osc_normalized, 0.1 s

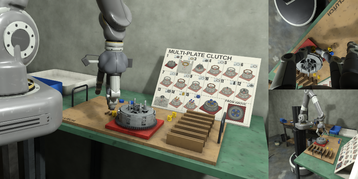R 417 91 102, 0 0 -100, 44 90 1, 13, tips 0 -19 176, 30 114 166, 0 17 179, -30 112 167. Camera -69 -545 360, 66 71 -25, 74 -66 7

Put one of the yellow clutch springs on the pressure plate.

[0.121, -0.073, 0.113, -0.002, 0.002, 0.025, 0.99, 0.000, 0.000, 0.000, 0.000, -0.011, 0.007, 0.000, 0.000, 0.000, 0.000, -0.013, 0.010]
